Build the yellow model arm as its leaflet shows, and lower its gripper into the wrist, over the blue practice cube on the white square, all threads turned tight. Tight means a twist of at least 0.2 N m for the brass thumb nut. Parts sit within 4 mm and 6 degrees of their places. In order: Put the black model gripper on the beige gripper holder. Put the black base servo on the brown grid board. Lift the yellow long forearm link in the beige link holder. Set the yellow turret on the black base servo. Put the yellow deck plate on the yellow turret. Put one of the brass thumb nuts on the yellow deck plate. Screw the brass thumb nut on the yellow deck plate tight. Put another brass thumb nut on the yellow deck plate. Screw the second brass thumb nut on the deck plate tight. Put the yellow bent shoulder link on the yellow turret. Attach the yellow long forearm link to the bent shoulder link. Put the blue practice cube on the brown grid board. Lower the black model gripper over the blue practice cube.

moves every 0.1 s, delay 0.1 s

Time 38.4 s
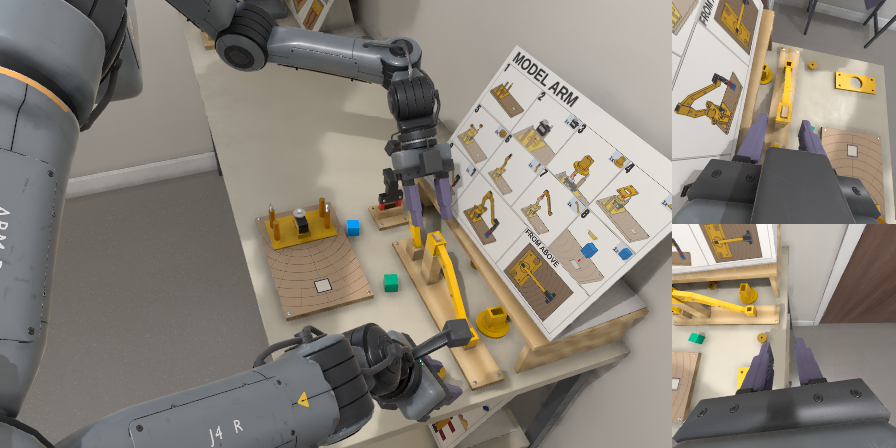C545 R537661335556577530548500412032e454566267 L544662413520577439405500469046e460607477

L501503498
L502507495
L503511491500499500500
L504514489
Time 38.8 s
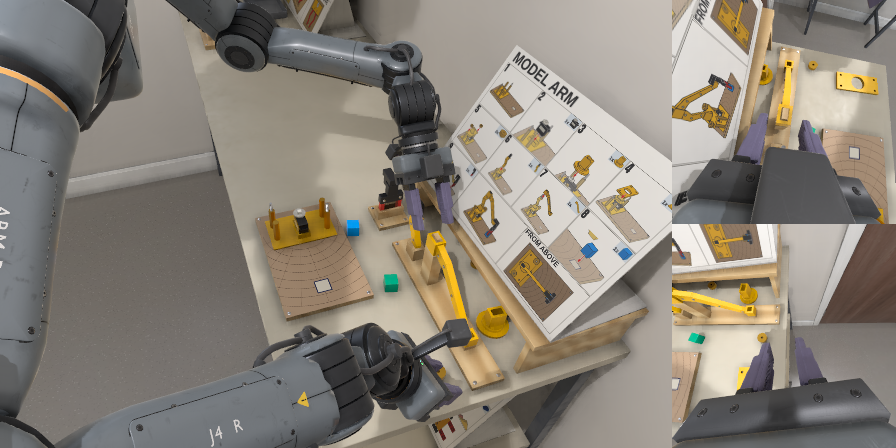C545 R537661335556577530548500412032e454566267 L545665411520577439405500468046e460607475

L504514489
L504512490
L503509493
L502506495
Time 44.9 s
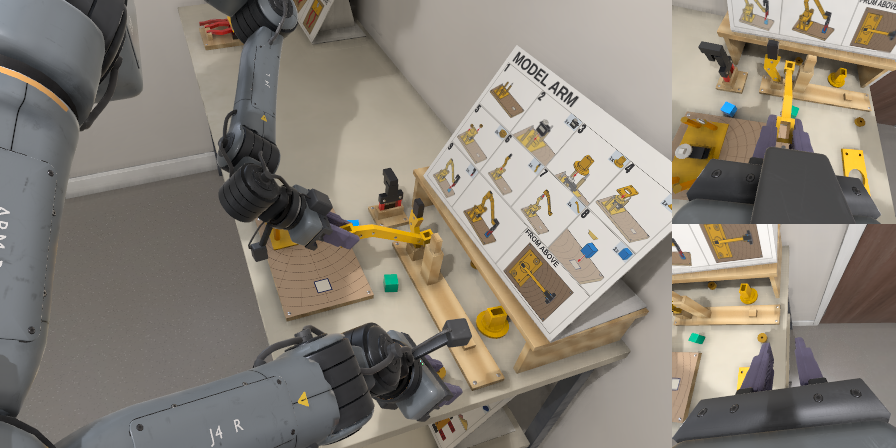C545 R537661336556577531548500412032e454566267 L510666406571567523530501405022e468599479

L522515507
L522515508
L521516507
L522515506
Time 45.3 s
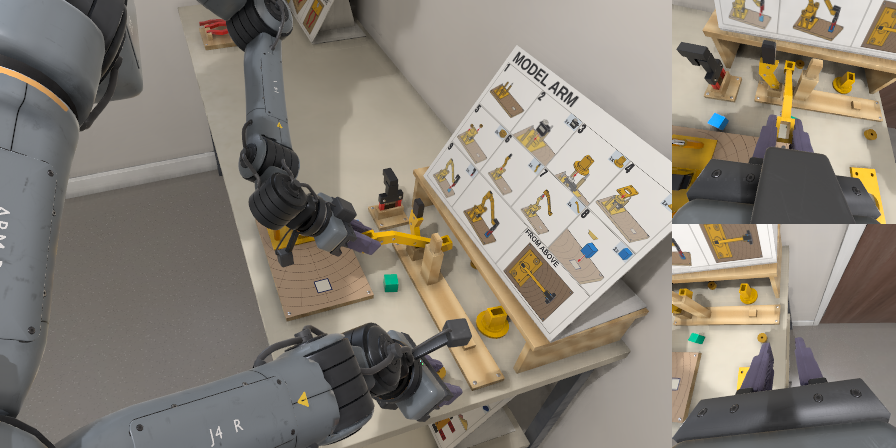C545 R537661336556577530548500412032e454566267 L520673410571567523530501405022e466602479

L521514506
L520513506
L517511506
L513508504
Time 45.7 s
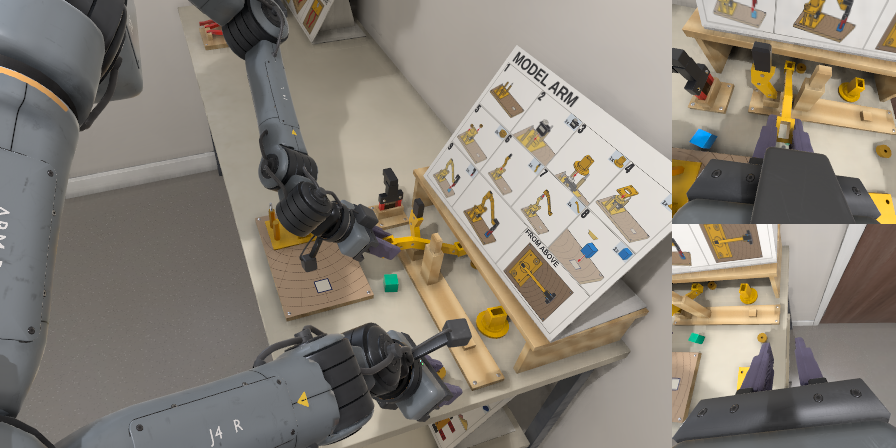C545 R537661336556577530548500412032e454566267 L529679412571567523530500405022e464603477

L510505503
L507503502
L503502501
hold
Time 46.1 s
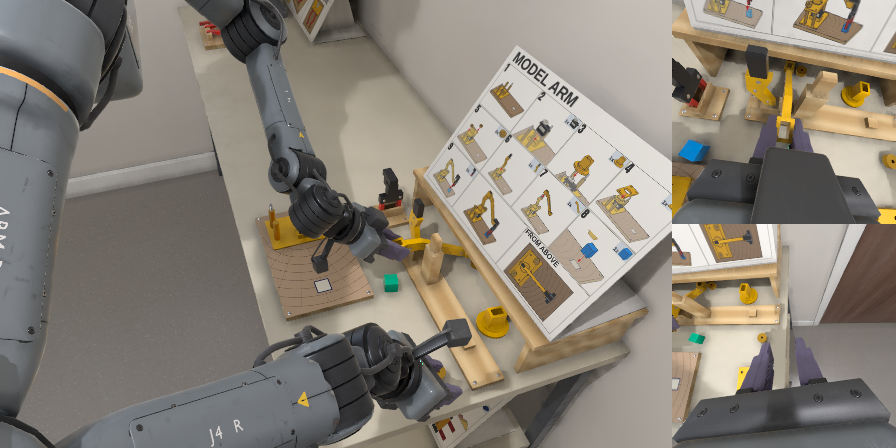C545 R538661336556577530548500412032e454566267 L532681413571567522530500405022e464604476

hold
hold
L502499498
L502499496500501499500
L501500497500503499500
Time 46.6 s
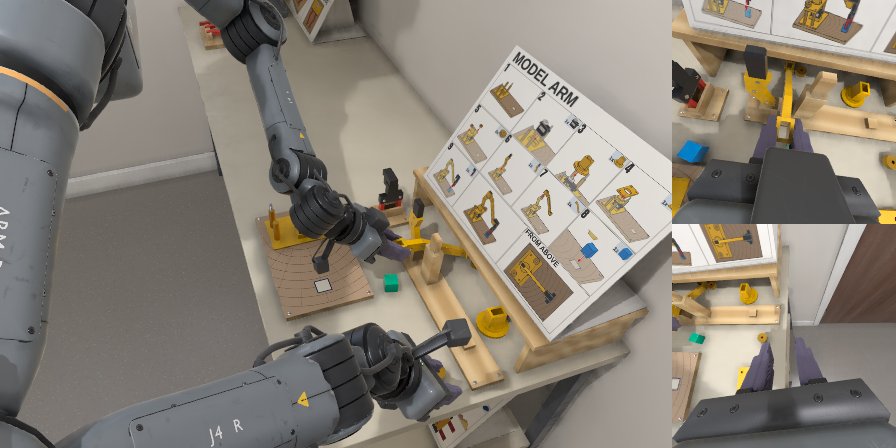C545 R538661336556577530548500412032e454566267 L532680412572566522529500404022e464604476

L501500500500505500500e504495507
L501500503500507500500
L502500504500508500500
L501500504500508500500
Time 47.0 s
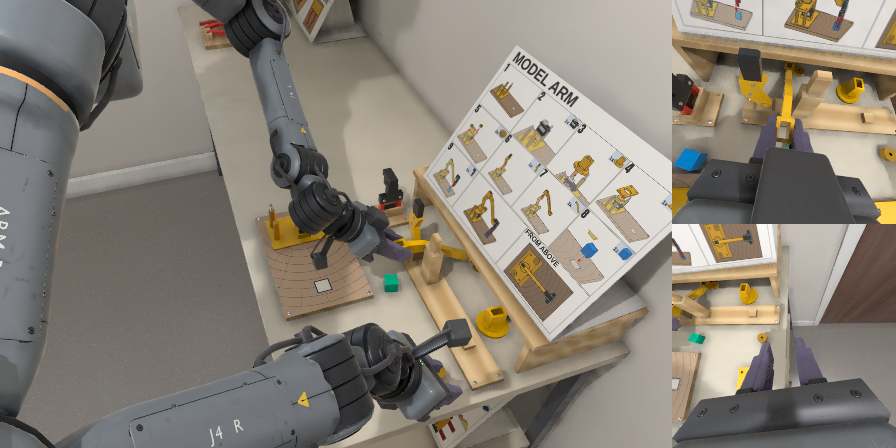C545 R538661336556577531548500412032e454566267 L533681413573566515520500402022e465602480

L501499503500508500500
L501500503500508500500
L502500503500508500500
L501500504500508500500
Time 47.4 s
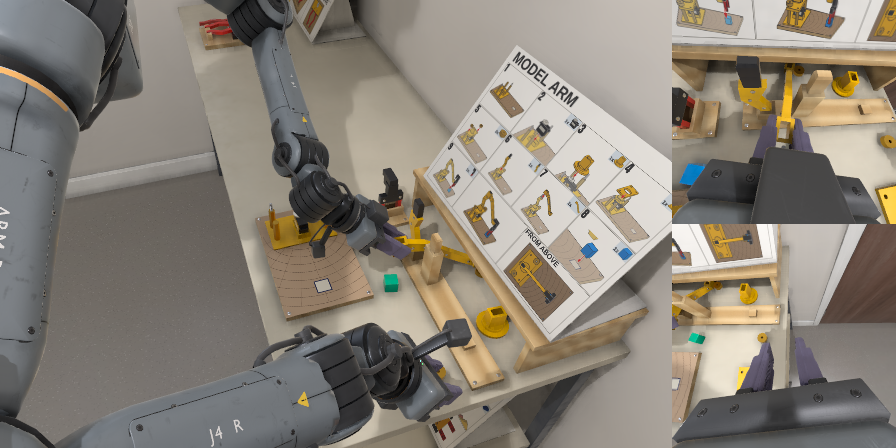C545 R537661336556577531548500412032e454566267 L533681415575566506507500400022e466599485

L501500503500508500500
L502500504500508500500
L502500503500508500500
L502500503500508500500
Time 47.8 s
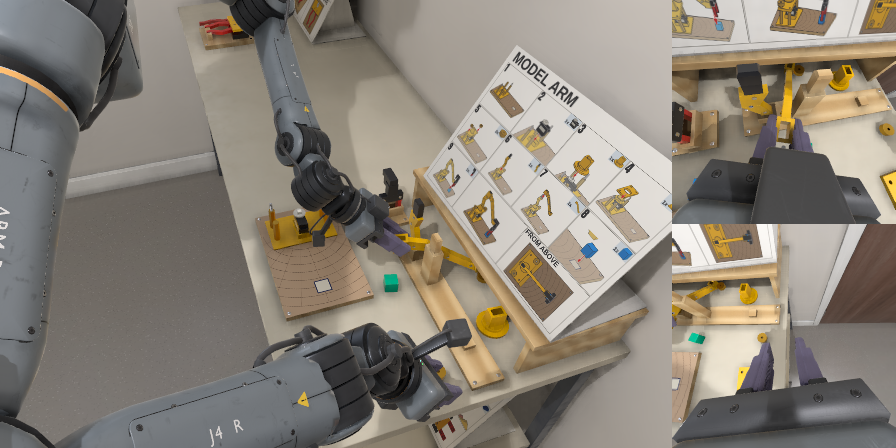C545 R537661336556577531548500412032e454566267 L534681416575567496495500400022e467596490

L502499503500508500500e505490510
L502499504500508500500
L502500503500507500500
L501500502500505500500
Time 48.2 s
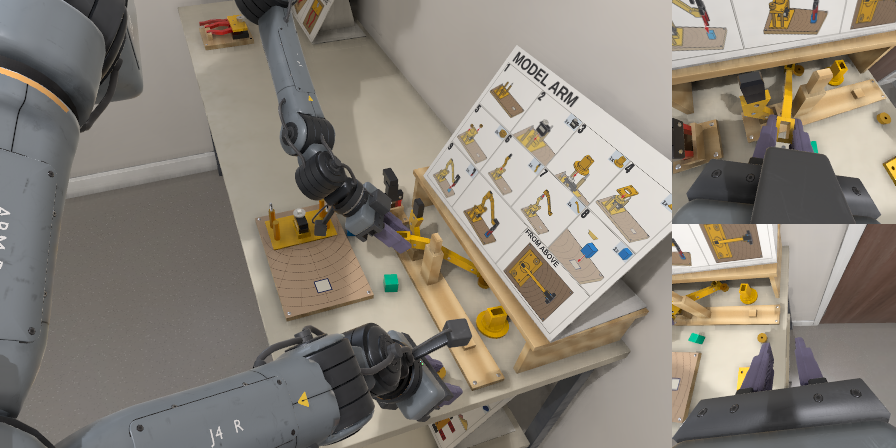C545 R538661336556577531548500412032e454566267 L535681418573567488483500401022e469593494

L501500501500504499500
L501500501
hold
hold
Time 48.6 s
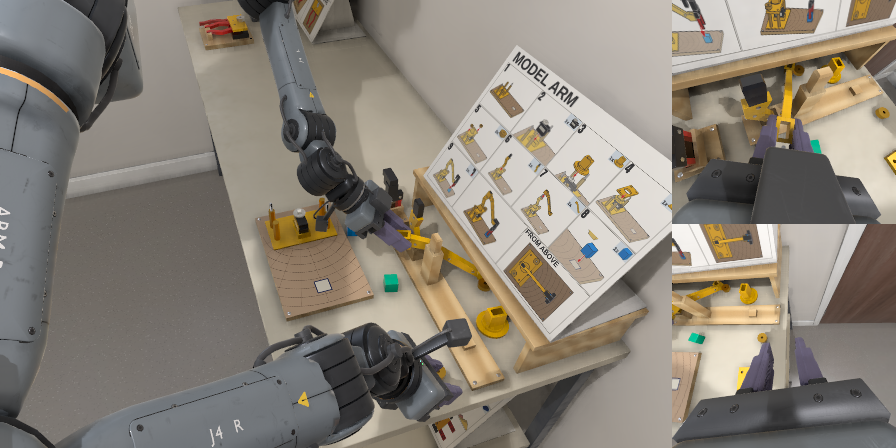C545 R537661336556577531548500412032e454566267 L535681418573566485479501402022e469592495

L499499499500497500500
L496498499500494500500
L494497498499493500500
L493496498499492500500
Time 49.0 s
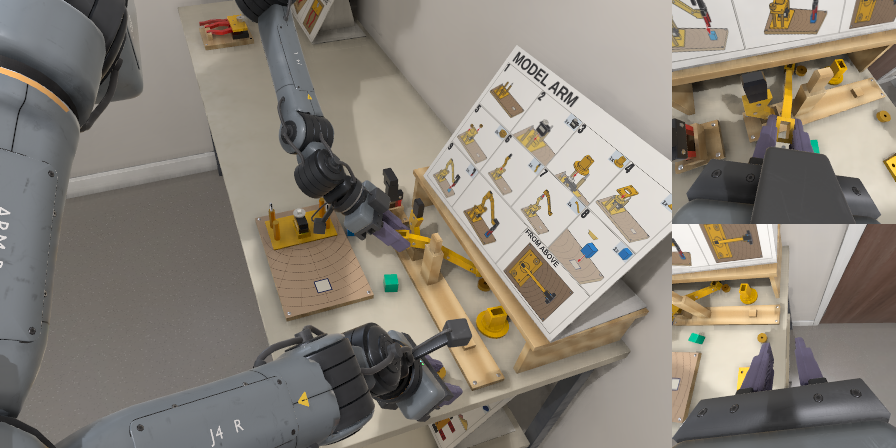C545 R537661335556577530548500412032e454566267 L534680418574566490487500401022e468594494

L490494497500492500500
L485491496500492500500
L481487496500491500500e501501496
L478485495500492500500
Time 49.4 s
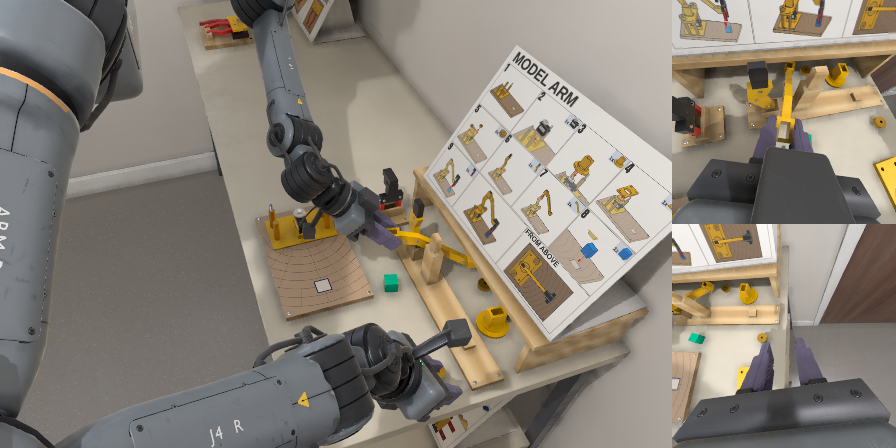C545 R537661336556577531548500412032e454566267 L527676416574567500500500400022e467595493

L478484494500492500500
L477484495501492500500
L474483494501494500500
L472482493500495499500
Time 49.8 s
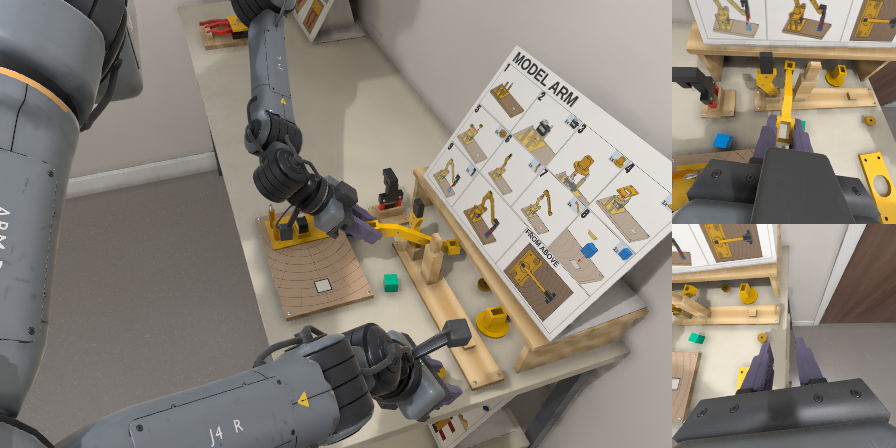C545 R537661335556577530548500412032e454566267 L516668414574567508511500401022e468595491

L472482492500496499500
L472482492500497500500
L471481492500497500500
L472481492
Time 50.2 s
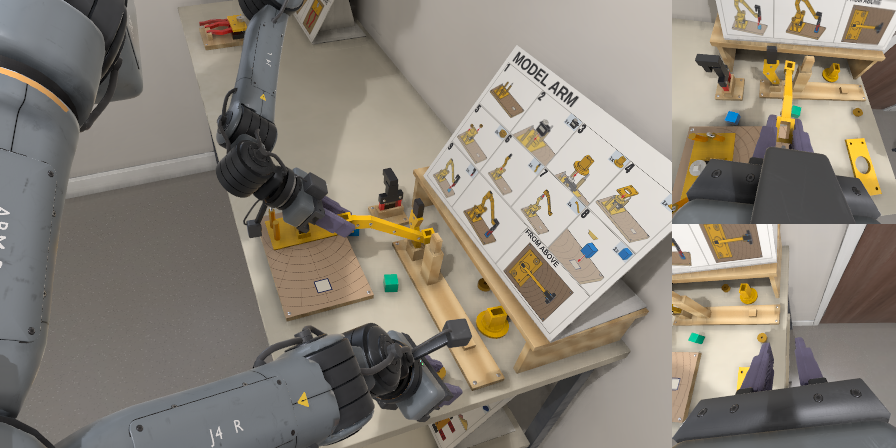C545 R537661336556577531548500412032e454566267 L503660410574567512516500401022e472592487

L478474491500498500500
L488468495
L504468511
L517474530
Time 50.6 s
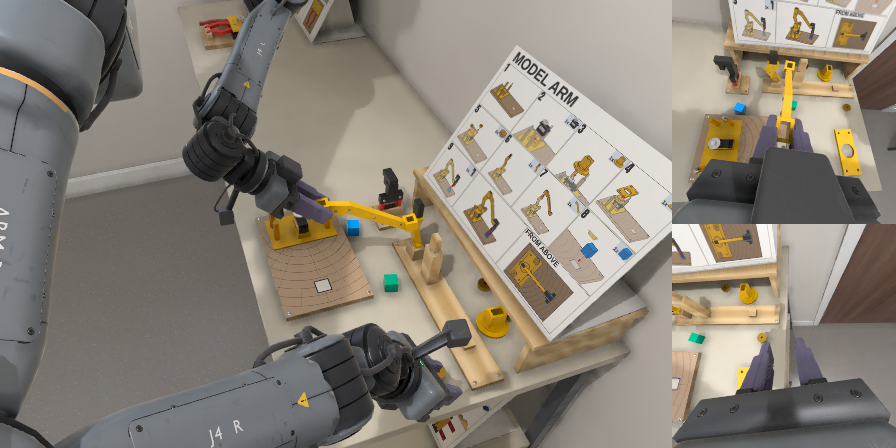C545 R537661335556577530548500412032e454566267 L498647410573567513518500402022e475588488

L519484544
L516494550
L511499551
L508501552
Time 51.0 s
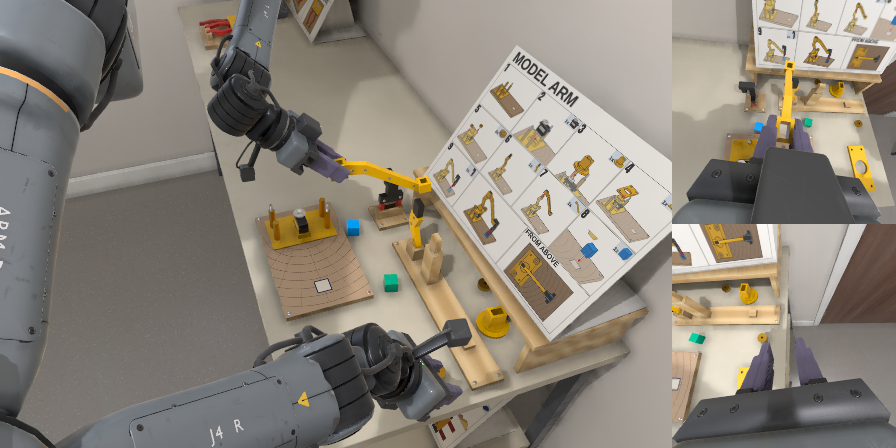C545 R537661335556577531548500412032e454566267 L505643431573567513518500402022e469580510

L505503553
L503504553
L501505553
R501500501500501499500 L499506553
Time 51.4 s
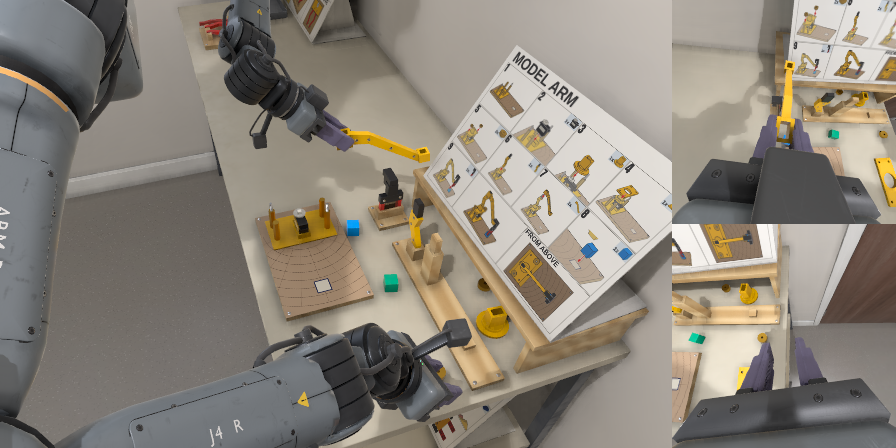C545 R537661336556577531548500412032e454566267 L507645455573567513518500402022e460567527

R503502506500503499500 L497506553
R505504513500504499510 L494506553e477474523
R511507524500505499500 L492507553e461491527
R514510534501506499513 L489508552e446499529
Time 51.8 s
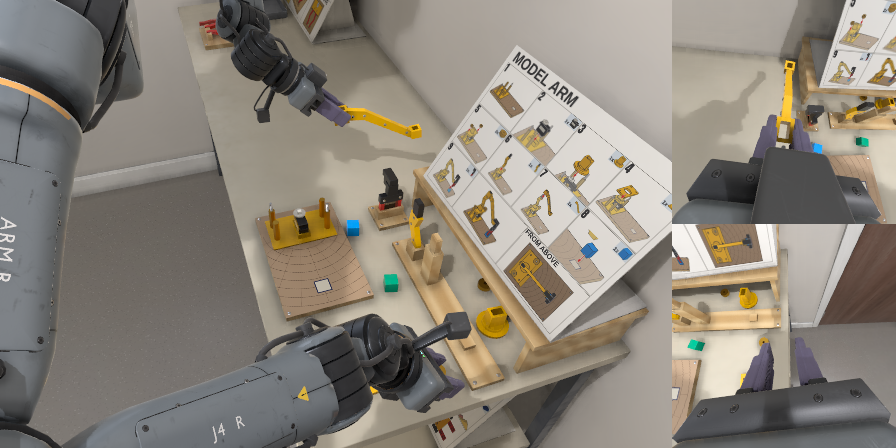C545 R540663341559576527542499409034e453576270 L504648478573567513518500402022e448556538

R518512541501506498500 L489508551e438503526
R520514543500506498500 L488508551e433504521
R521515543501506498500 L484509550e433502515
R522516542501506498500 L482510549e437499509
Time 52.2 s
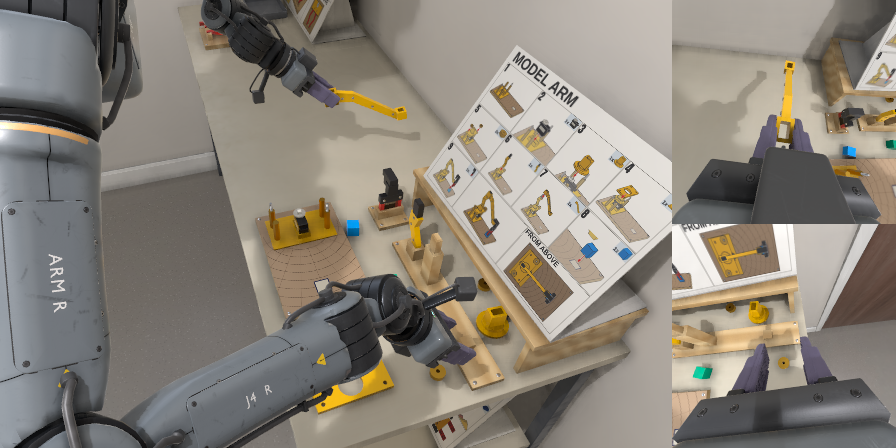C545 R549669360564574523534500406045e455599286 L498652501573567513518500402022e419557548

R523517540501506498500 L479512548e444497504
R524518538501506498500 L477513546e454497500
R524520532500505498500 L475514541e463497498
R523520524500504498500 L475515535e473496498
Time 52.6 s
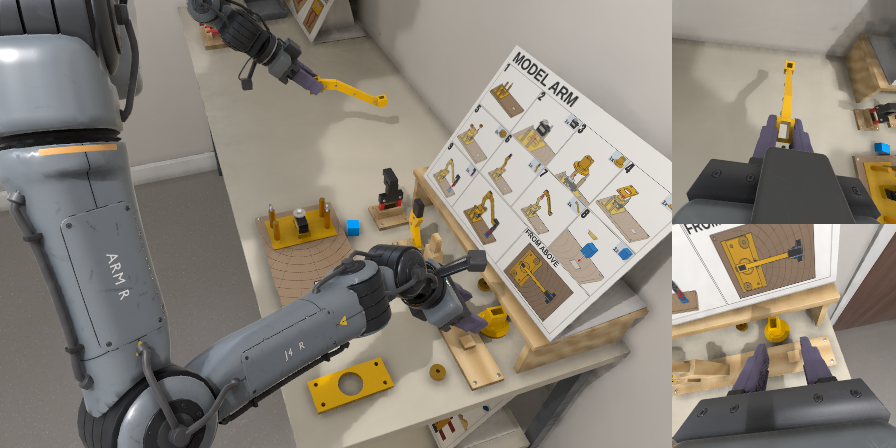C545 R560678377567572518526500403045e461613306 L488658522573567513518500402022e398555549

R518516513501503498500 L481515523e487501498
R511510505500502499500 L488512511
R505505500 L494508503
R501502499500501500500
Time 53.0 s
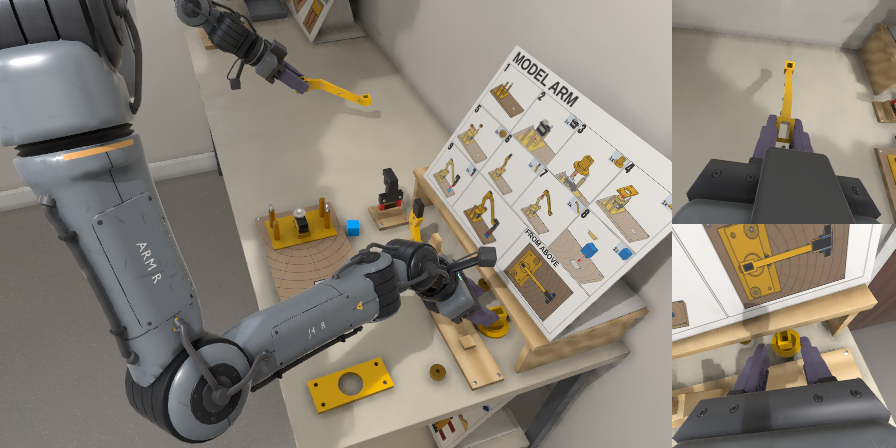C545 R566683381569571516523500403045e465616313 L482663528573567513518500402022e395556548

hold
hold
R504503500
R507507501
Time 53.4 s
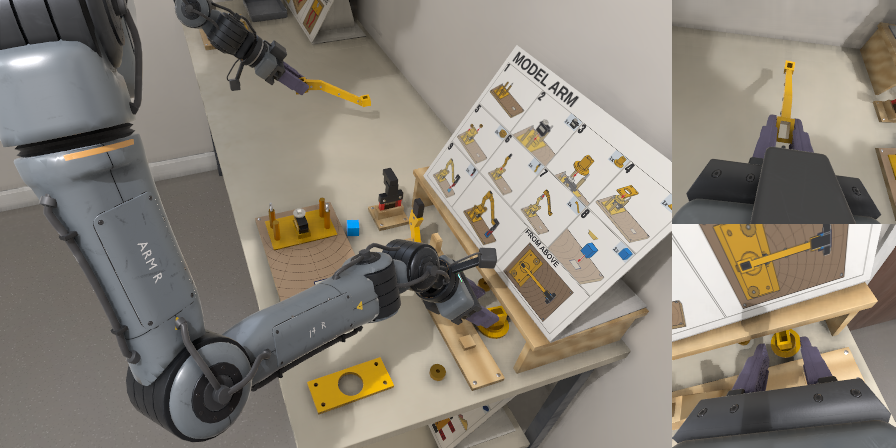C545 R566683381569571515522500402045e465617314 L482663528573567513518500402022e395556548

R510511503
R512513503
R512512502
R510510502
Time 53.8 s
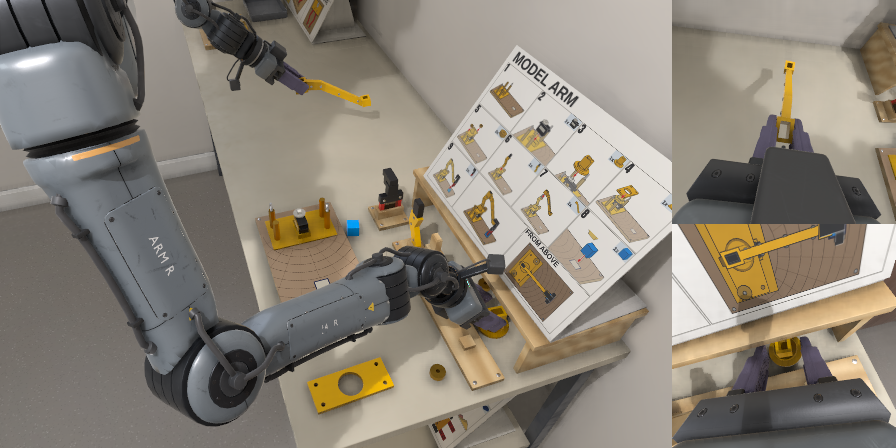C545 R571688382569571515522500402045e469618319 L482663528573567513518500402022e395556548

R508508502
R507507502
R504504501
hold
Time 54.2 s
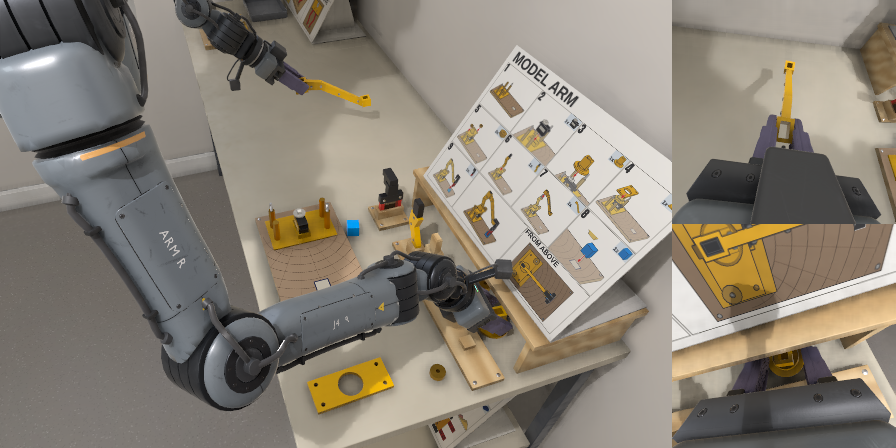C545 R574691383569571516522500402045e471618322 L482663528573567513518500402022e395556548

hold
R500501500500500500460
R500500500501500500460
R500500500501500500460
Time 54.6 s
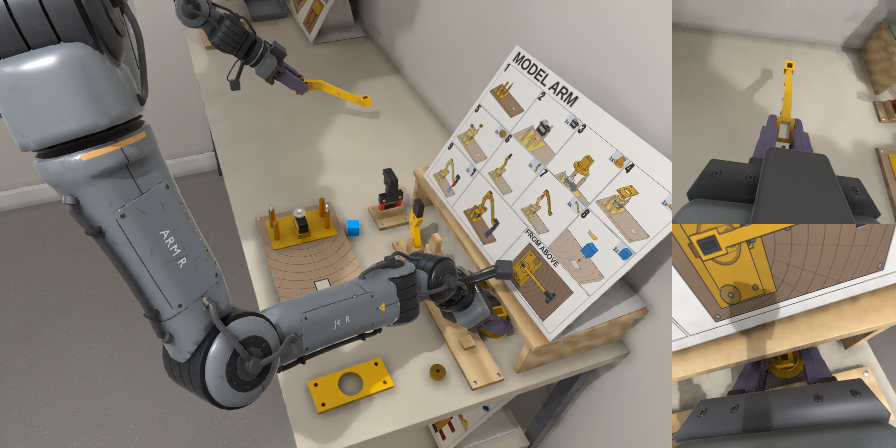C545 R574691383569571516522501402045e471618322 L482663528573567513518500402022e395556548

hold
R500500500499500500462
hold
hold
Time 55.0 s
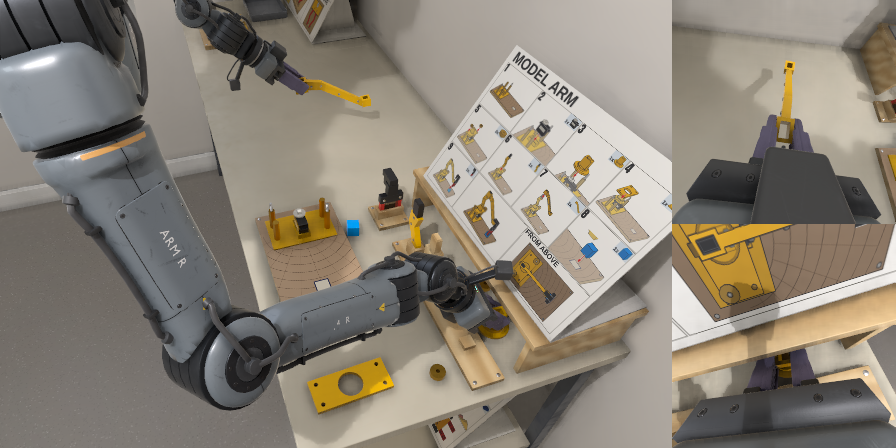C545 R574692383569571516522500402021e471618322 L482663528573567513518500402022e395556548

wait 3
R499496500
R497493499
R493489498
R488485497
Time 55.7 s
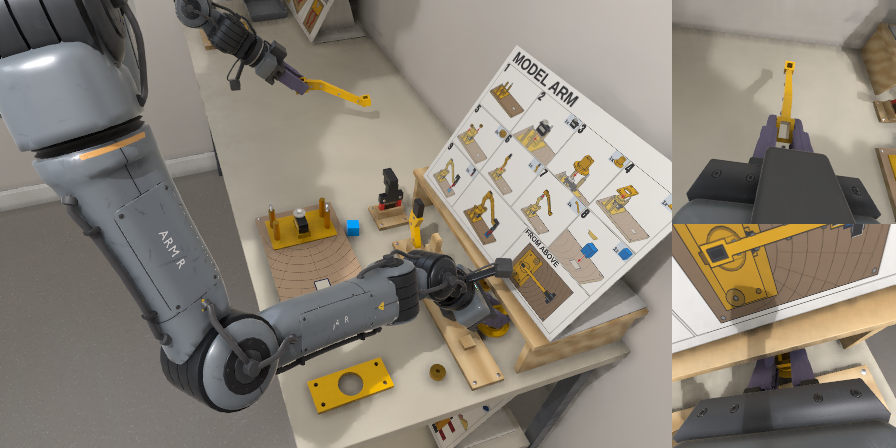C545 R573689383569571515522500402021e470617319 L482663528573567513518500402022e395556548

R483482496e485499485
R481481495
R479479497500499500500
R480477498499496501500
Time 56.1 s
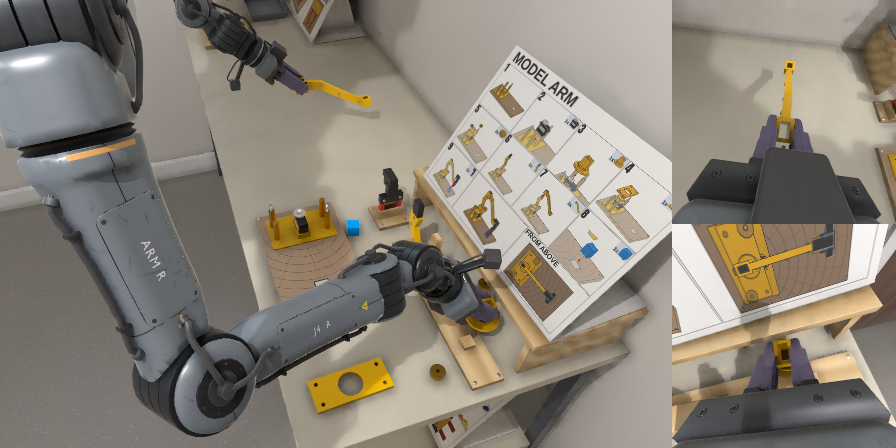C545 R565681381569571516522500403021e464616311 L482663528573567513518500402022e395556548

R482480503498491503500
R484485508497486505500
R482489513496483505500
R478491516496483505500
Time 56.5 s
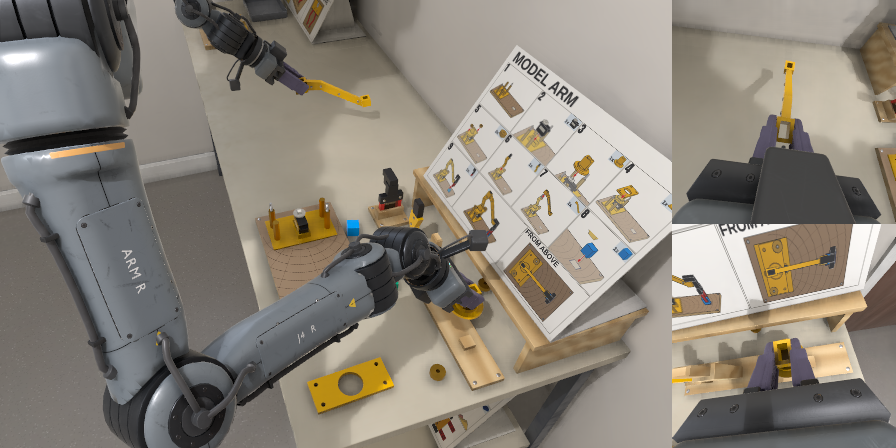C545 R557673383562575523538498407021e463612304 L482663528573567513518500402022e395556548

R474493518497483505500
R472495519497482504500e500499498
R470497521498482504500
R468498523499482504500
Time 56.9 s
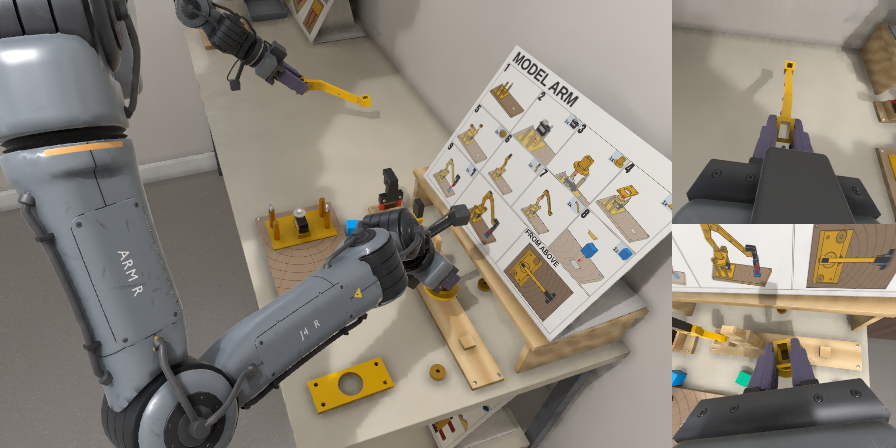C545 R545670391549580534561496421021e463611303 L482663528573567513518500402022e395556548

R467498524499482503500
R466499524499483503500
R465500525499482503500
R465501526500482502500e502504508
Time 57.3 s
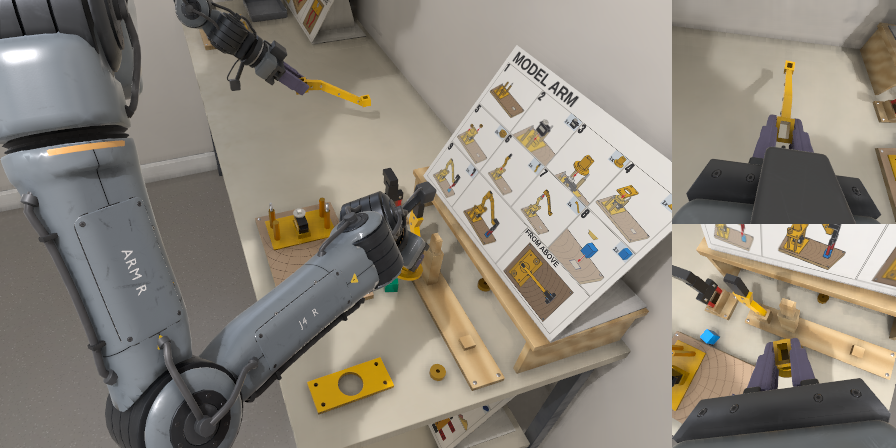C545 R530669402535583544580498440021e466611304 L482663528573567513518500402022e395556548

R465501526501482502500e500505509
R464501526502482502500
R465501526502482501500
R465502526502483501500
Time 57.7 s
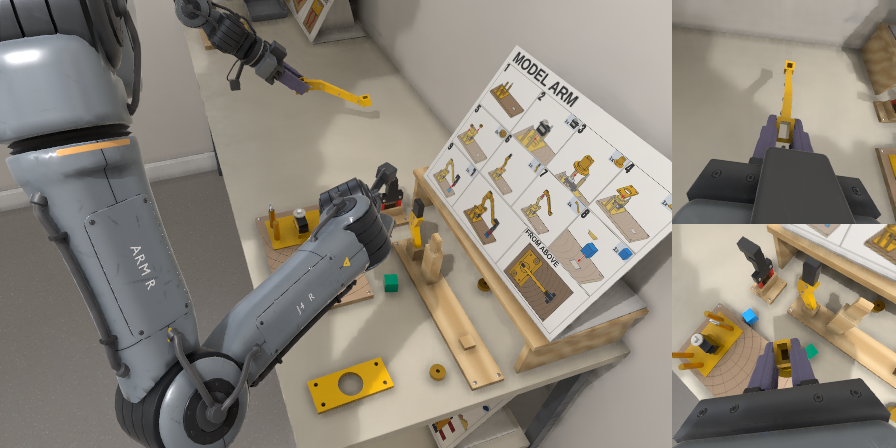C545 R514670413519582553594501465021e466613308 L482663528573567513518500402022e395556548

R465502527503483501500
R466502527504482501500
R467503527504482501500e501507516
R469504526504483500500e500508518
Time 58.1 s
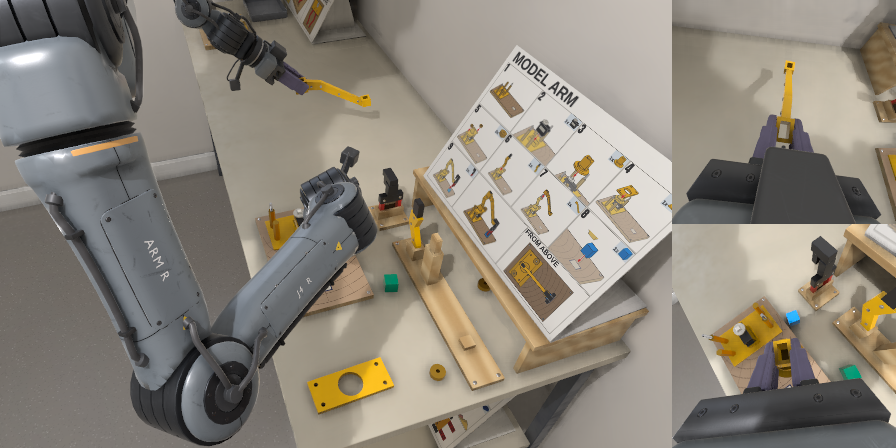C545 R499671425503580560600503492021e467616314 L482663528573567513518500402022e395556548

R470504526505483500500
R473504525506483500500
R479503523506485499500
R484503520505487499500
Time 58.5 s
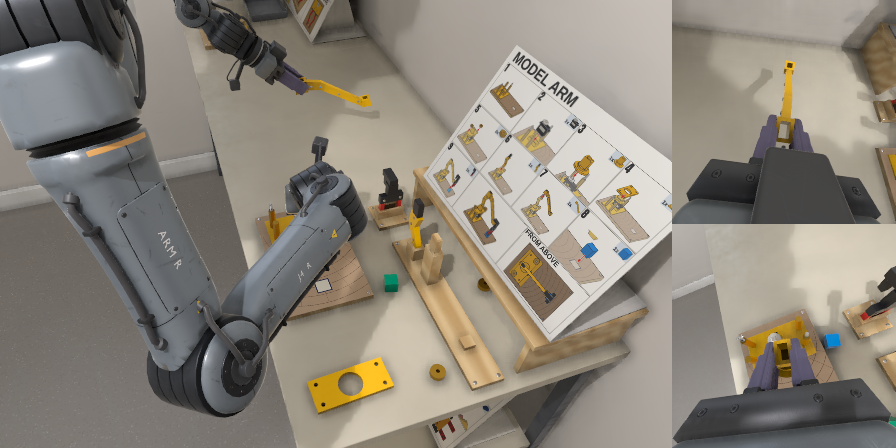C545 R486673437487575565598502518021e469619322 L482663528573567513518500402022e395556548

R489503514504491500500
R494503508503494500500
R498502503
hold
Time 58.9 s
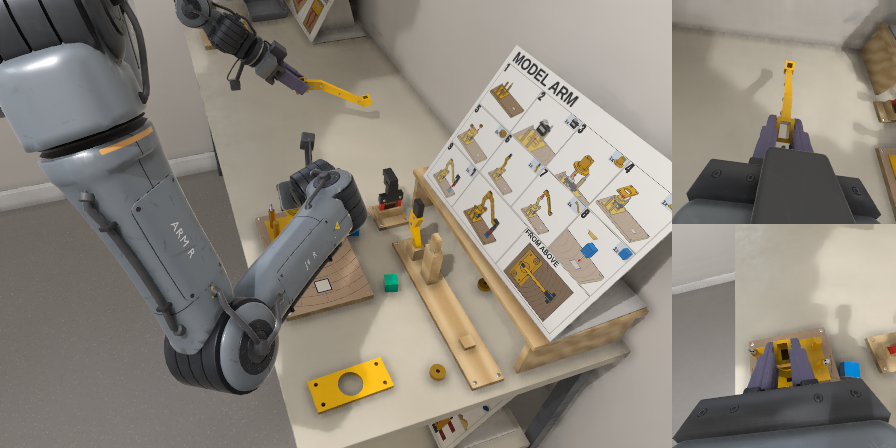C545 R482674442479571567595500530021e471619326 L482663528573567513518500402022e395556548

hold
R501502499500500501500
R501503499501499501500
R501504500
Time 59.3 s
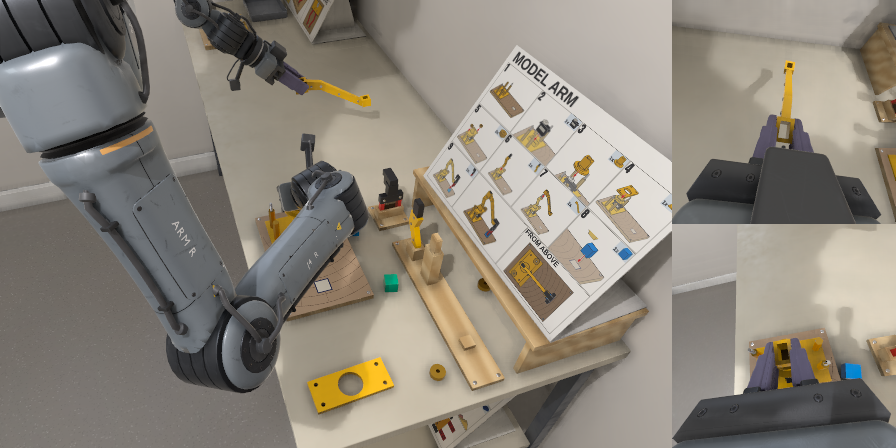C545 R482675442478571567595500531021e471619326 L482663528573567513518500402022e395556548

R500506500
R500506500
R500506500
hold
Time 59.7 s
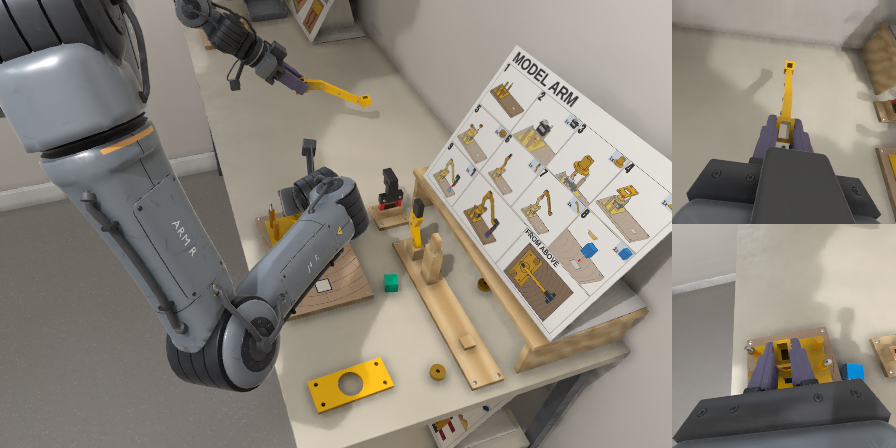C545 R482677442478570567595500531021e471619326 L482663528573567513518500402022e395556548

hold
hold
R500503499500500500512
hold
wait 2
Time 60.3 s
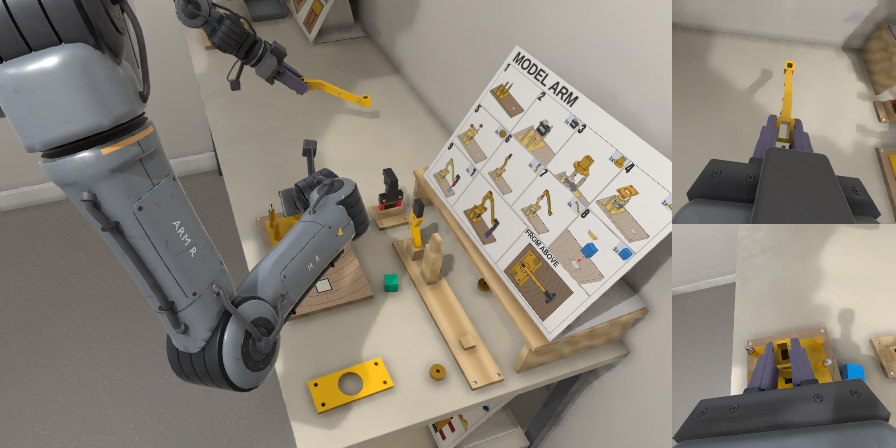C545 R482677442477570568595501531021e471619326 L482663528573567513518500402022e395556548

hold
hold
R500498498
R502493493
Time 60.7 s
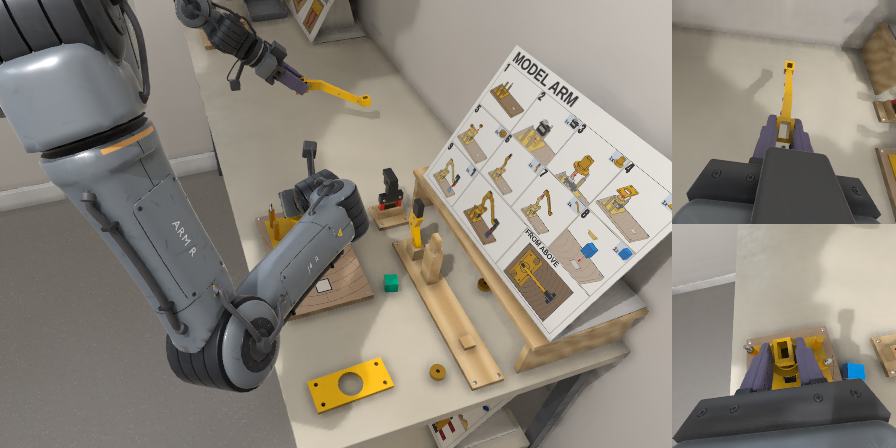C545 R482678442477570567595500531033e471619325 L482663528573567513518500402022e395556548

R505485487e501496489
R507479481499500500500e502494484
R508480475497503501500e502492480
R510486471494509503500
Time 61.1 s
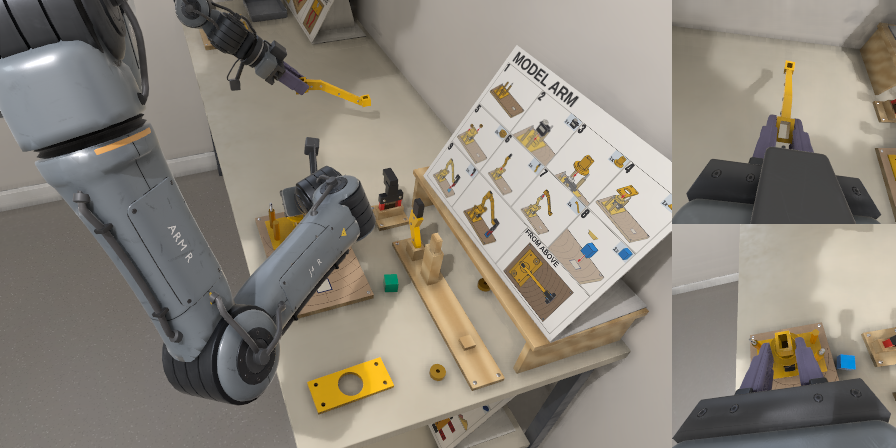C545 R484670435478571567595501530033e472616318 L482663528573567513518500402022e395556548

R509493469492512504500
R508498468491513504500
R508499468491514504518
R508500466492515504500
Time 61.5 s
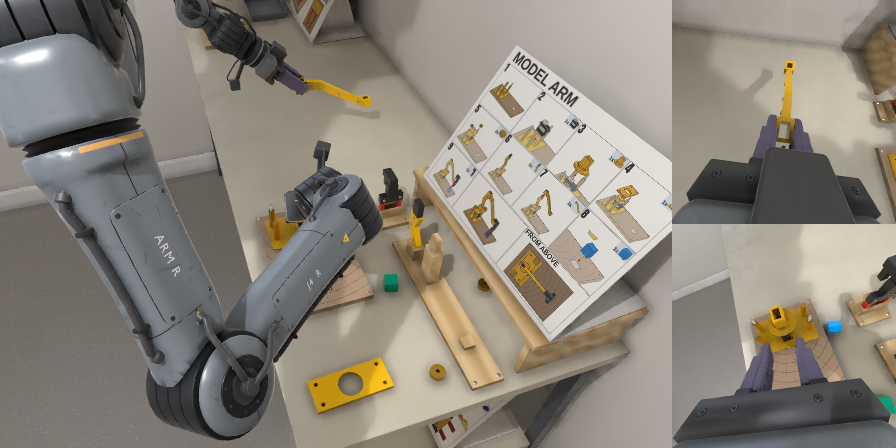C545 R488668421486578561599509511033e470612308 L482663528573567513518500402022e395556548

R508502465492515503540
R507503464492515503540e490489478
R508502464493515503540
R508503464493515502529
